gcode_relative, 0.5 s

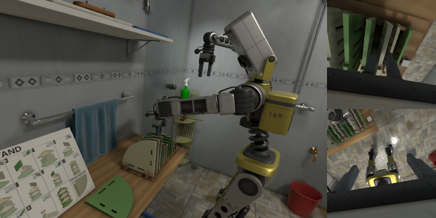R 348 -77 521, 0 0 -100, 0 -100 0, 110. L 520 108 112, 0 -1 -100, 22 -98 1, 21. Base. Camera -108 928 602, 57 -77 -28, -79 -61 8

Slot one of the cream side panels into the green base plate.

T2 G91 G1 X-0.1 Y-0.3 Z-0.3 A0.0 B0.0 C0.5 S0.0
